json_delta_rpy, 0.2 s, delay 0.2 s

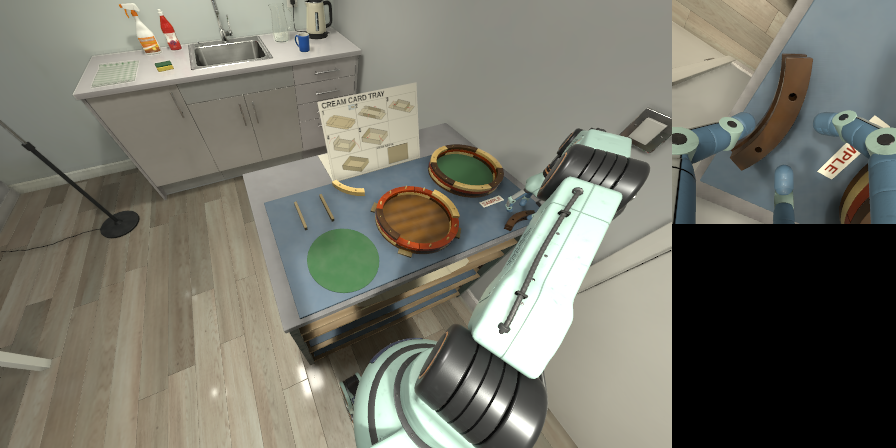R 300 -613 62, 0 1 -100, 100 9 0, 55, tips 0 -35 147, 31 18 147, -31 18 147. Base. Head -22 53. Camera 38 182 696, 56 -23 -80, -37 -93 0

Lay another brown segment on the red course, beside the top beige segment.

{"arm": {"position": {"x": -0.1, "y": -0.5, "z": -12.0}, "rotation": {"roll": 0.0, "pitch": 0.0, "yaw": -0.5}, "grip": 0.31, "thumb": {"thumb_x": 0.0, "thumb_y": 1.0, "thumb_z": 0.0}}}
